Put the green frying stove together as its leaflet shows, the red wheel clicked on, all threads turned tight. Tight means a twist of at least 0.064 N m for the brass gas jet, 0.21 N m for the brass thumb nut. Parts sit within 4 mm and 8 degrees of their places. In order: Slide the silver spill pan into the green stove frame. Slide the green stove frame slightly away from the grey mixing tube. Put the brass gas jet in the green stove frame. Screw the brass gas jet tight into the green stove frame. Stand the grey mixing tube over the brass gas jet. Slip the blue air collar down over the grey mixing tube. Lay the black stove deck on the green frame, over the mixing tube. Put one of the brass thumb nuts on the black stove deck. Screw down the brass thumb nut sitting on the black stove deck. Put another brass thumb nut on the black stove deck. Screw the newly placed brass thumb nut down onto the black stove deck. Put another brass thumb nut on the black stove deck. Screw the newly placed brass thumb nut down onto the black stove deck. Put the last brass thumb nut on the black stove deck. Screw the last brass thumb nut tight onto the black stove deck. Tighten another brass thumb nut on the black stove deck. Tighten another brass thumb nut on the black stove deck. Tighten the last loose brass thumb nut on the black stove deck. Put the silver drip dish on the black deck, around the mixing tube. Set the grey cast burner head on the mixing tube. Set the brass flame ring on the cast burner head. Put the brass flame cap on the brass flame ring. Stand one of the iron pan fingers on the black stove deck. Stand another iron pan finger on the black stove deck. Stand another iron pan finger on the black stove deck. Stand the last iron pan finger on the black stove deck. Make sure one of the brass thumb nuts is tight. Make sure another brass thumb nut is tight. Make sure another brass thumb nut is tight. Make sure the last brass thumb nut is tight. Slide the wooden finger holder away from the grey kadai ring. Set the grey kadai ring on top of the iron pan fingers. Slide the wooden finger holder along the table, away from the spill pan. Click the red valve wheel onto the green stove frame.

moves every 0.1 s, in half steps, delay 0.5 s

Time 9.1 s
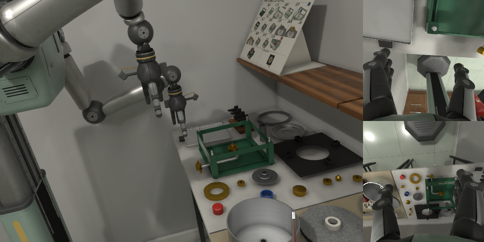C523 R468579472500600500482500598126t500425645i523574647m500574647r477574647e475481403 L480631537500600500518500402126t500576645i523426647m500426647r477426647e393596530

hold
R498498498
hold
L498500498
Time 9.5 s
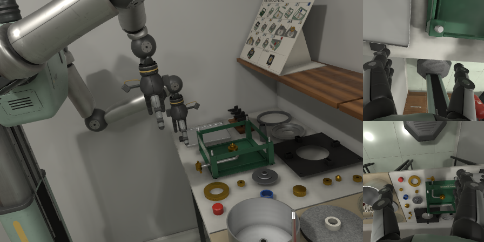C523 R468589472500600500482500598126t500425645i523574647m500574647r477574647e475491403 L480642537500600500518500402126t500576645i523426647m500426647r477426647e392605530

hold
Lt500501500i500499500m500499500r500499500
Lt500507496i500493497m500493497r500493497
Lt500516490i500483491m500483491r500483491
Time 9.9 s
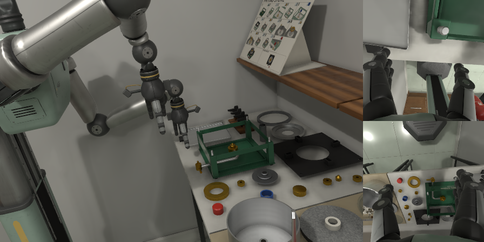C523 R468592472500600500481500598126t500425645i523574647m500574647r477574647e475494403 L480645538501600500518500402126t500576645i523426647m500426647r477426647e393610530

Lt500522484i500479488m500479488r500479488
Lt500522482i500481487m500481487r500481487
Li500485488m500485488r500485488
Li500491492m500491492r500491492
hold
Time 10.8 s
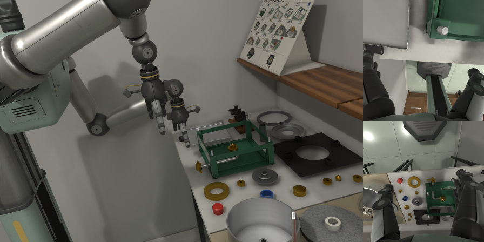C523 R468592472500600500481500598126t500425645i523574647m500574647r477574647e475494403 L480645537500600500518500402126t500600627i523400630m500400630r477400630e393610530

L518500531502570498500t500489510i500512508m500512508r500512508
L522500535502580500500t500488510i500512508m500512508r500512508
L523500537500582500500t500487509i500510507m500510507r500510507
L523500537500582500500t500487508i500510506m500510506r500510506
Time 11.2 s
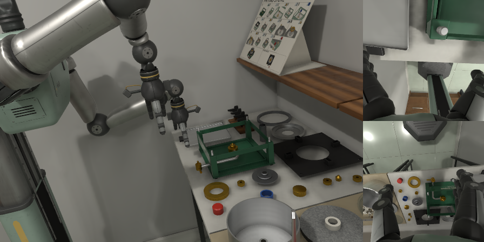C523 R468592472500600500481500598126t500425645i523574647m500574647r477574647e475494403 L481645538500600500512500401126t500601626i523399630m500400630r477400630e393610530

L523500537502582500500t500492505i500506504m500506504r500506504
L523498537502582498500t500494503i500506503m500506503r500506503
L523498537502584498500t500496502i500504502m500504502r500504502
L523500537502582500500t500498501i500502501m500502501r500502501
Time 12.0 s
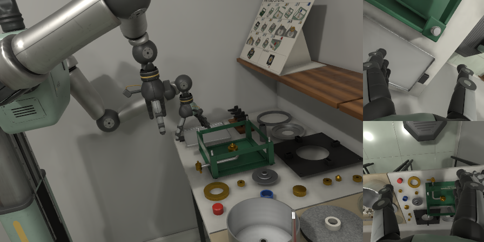C523 R468592472500600500481500598126t500425645i523574647m500574647r477574647e475494403 L491645554501600500409500459126t500580642i523422644m500422644r477422644e407605528

L520502535502584498500t500498501i500501501m500501501r500501501
L518502535500582500500
L520502533500582500500i500501500m500501500r500501500
L518506531500582500500e535464550
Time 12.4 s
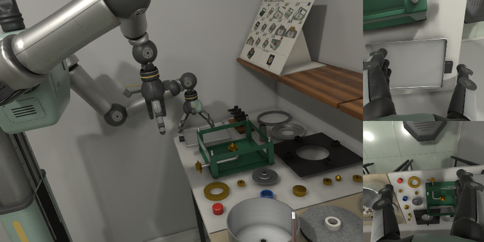C523 R468592472500600500482500598126t500425645i523574647m500574647r477574647e475494403 L497646563500600499402500521126t500580643i523422645m500422645r477422645e415601532

L514512525502582500500e528464554
L511516519502574498500
L507522512500554498500
L500520504500534500500
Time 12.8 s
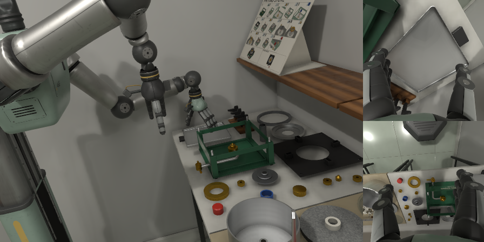C523 R468592472500600500482500598126t500425645i523574647m500574647r477574647e475494403 L501647569500600499428500570126t500579643i523423645m500423645r477423645e420597538

L498510500500516500500
hold
hold
hold
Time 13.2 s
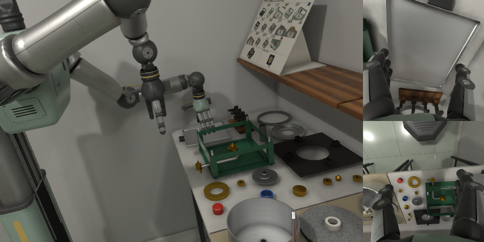C523 R468592472500600500482500598126t500425645i523574647m500574647r477574647e475494403 L505651575500600500482500598126t500578644i523424645m500424645r477424645e426589550

hold
hold
L496496496
hold
hold
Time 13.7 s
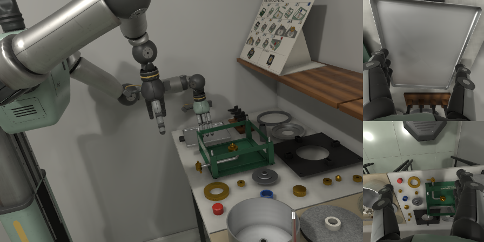C523 R468592472500600500482500598126t500425645i523574647m500574647r477574647e475494403 L505653575500600500489500599126t500578644i523424645m500424645r477424645e426588552

hold
Lt500509495i500505501m500505501r500505501
hold
Li500505501m500505501r500505501
Li500504501m500504501r500504501
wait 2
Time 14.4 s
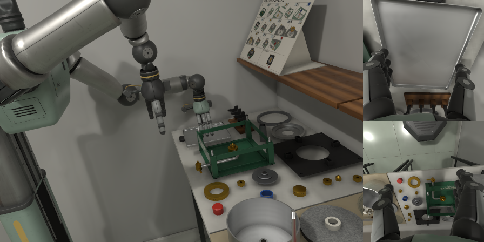C523 R468592472500600500481500598126t500425645i523574647m500574647r477574647e475494403 L504653575500600500489500599126t500578644i523424645m500424645r477424645e426588552

hold
hold
hold
L497512490494500498500
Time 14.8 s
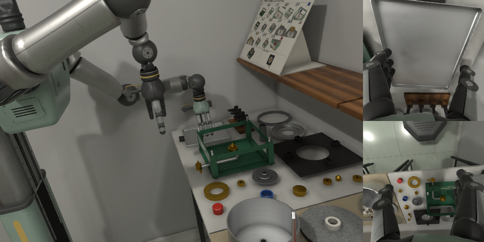C523 R468592472500600500481500598126t500425645i523574647m500574647r477574647e475494403 L504653575500600500489500599126t500587639i523431647m500431647r477431647e426588552

L497526482488500499500
L495532488490500501500
L498532496
L498520498
Lt500499500
Lt500495503
Lt500492505
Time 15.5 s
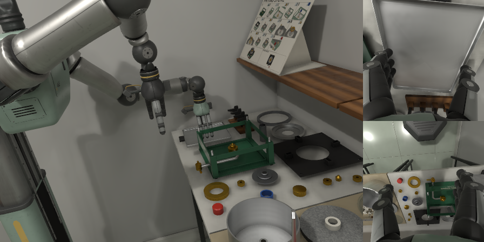C523 R468592472500600500482500598126t500425645i523574647m500574647r477574647e475494403 L504657573501600494489506599126t500587639i523431647m500431647r477431647e426588553

Lt500502498i500496499m500496499r500496499
Lt500508494i500488495m500488495r500488495
Lt500514488i500486494m500486494r500486494
Lt500515486i500487494m500487494r500487494
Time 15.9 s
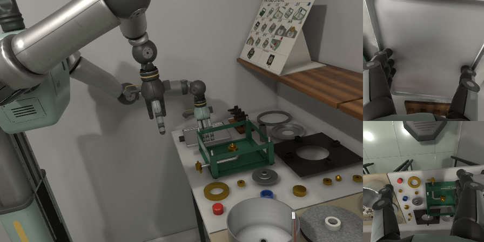C523 R468592472500600500482500598126t500425645i523574647m500574647r477574647e475494403 L504660573500600494489506599126t500588638i523431647m500431647r477431647e425588554

Lt500513488i500487494m500487494r500487494
Lt500514489i500486493m500486493r500486493
L498498498498500498500
Li500486493m500486493r500486493
hold
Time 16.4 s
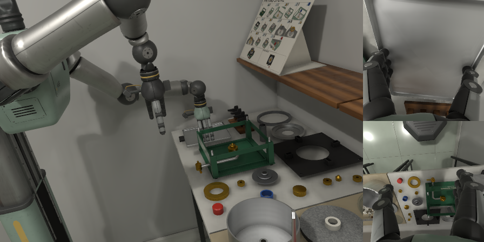C523 R468592472500600500482500598126t500425645i523574647m500574647r477574647e475494403 L504661573500600494489506599126t500591635i523424644m500424644r477424644e425588554

hold
hold
hold
L496480496
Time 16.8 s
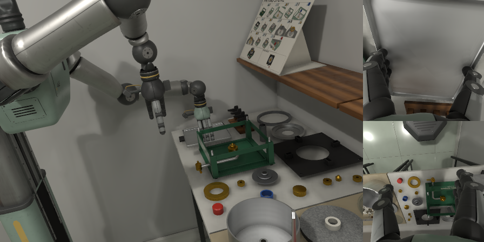C523 R468592472500600500481500598126t500425645i523574647m500574647r477574647e475494403 L504661573501600495489506599126t500589635i523422644m500422644r477422644e425588554

L496464496
L498468498
L498482498
hold
hold
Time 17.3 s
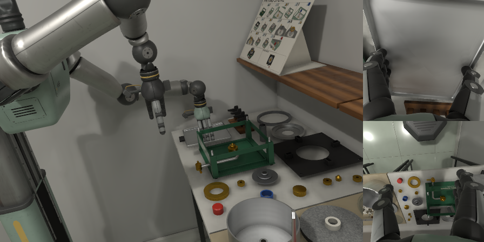C523 R468593472500600500482500598126t500425645i523574647m500574647r477574647e475494403 L504659573501600494489506599126t500587637i523420643m500420643r477420643e425588553

R498498498
R498488498e500492500 L498486498e502486504
R498472498e500476500 L498468498e502470504
R496458496e500462500 L498454498e504458502
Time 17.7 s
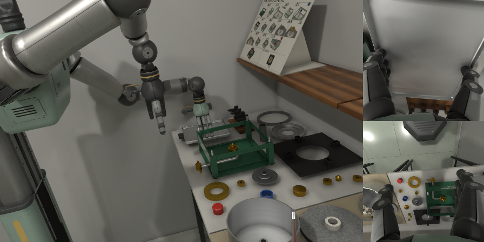C523 R468592472500600500482500598126t500425645i523574647m500574647r477574647e475494403 L504656573501600493489507599126t500587637i523420643m500420643r477420643e426588552

R496452496e500458500 L496448496e504454500
R496452498e500458500 L496448496e504454502
R498460498e502462502 L498456498e504454506
R498476498e504474504 L498474498e501462508
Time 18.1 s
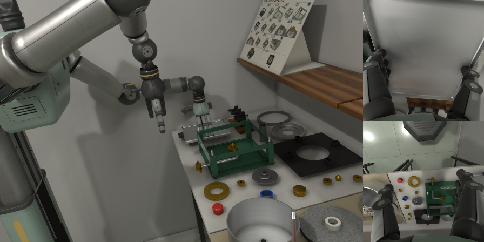C523 R468591472500600500481500598126t500425645i523574647m500574647r477574647e475493403 L504654573501600493489507599126t500587637i523420643m500420643r477420643e426588552

hold
R498500498 L498496498
hold
hold
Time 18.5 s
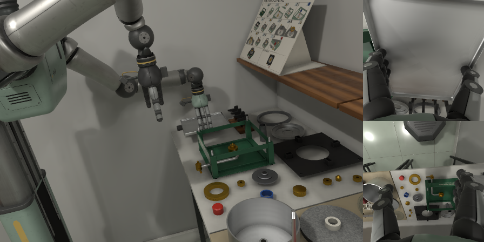C523 R468579472500600500481500598126t500425645i523574647m500574647r477574647e474482403 L504643573501600493489507599126t500587637i523420643m500420643r477420643e426576552

hold
R489524489500494498500t500503500i500497500m500497500r500497500 L487480489
R479554479500490494500t500506500i500494500m500494500r500494500 L479466481500498500500
R470578472501486492500t500509500i500491500m500491500r500491500 L470456474500496500500e500522434
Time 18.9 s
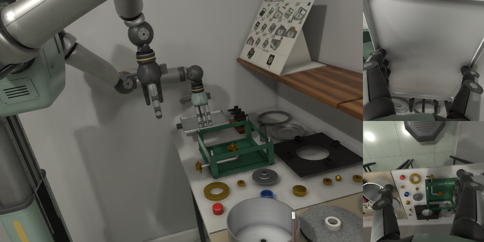C523 R468579472500600500482500598126t500425645i523574647m500574647r477574647e475481403 L504642573501600493489507599126t500587637i523420643m500420643r477420643e426574552

R468590466501482492500t500511500i500490500m500490500r500490500 L462448468500496500500e496528408
R466596464501480492500t500510500i500489500m500489500r500489500 L451446459500494500500e489526395
R464596466501480490500t500508500i500489500m500489500r500489500 L445446452e477526401
R464594466499482490500t500506499i500489499m500489499r500489499 L444454446500498504500e453534425
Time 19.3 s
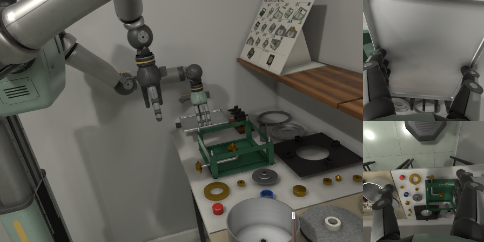C523 R466585470502600500478501597126t500427645i523571647m500571647r477571647e476484403 L502639571501600493489507599126t500587637i523420643m500420643r477420643e426576548

R464590468499482492500t500506499i500489499m500489499r500489499 L446464441e427544457
R466588472499482492500t500506500i500489500m500489500r500489500 L450476437502500500500e415546482
R468584472499484490500t500507499i500489500m500489500r500489500 L452486435502502500500e410542506
R472572476499486492500t500508499i500488500m500488500r500488500 L451492433e414536530
